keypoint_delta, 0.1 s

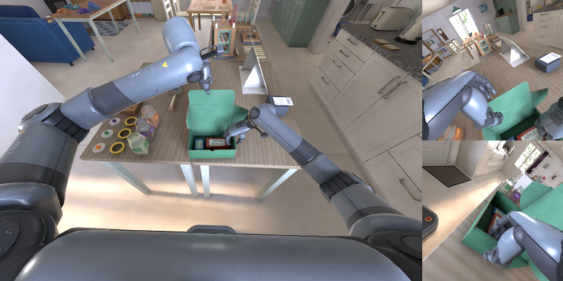R 116 596 422, 0 100 0, -100 0 3, 29, tips 16 23 124, 26 69 125, 6 70 125, -15 69 121. L -12 318 492, 22 98 -1, -2 0 -100, 42, tips 17 -17 123, 26 -76 125, 6 -76 125, -15 -76 121. Base. Head 2 54. Camera 1482, 0 81 59, 100 0 0

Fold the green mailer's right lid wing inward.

R501497500505500500496500500t501500500i500502500m500501500r500502500 L501500500500500496500500505t500501500i500499500m500499500r500500500 B500500500 E500500
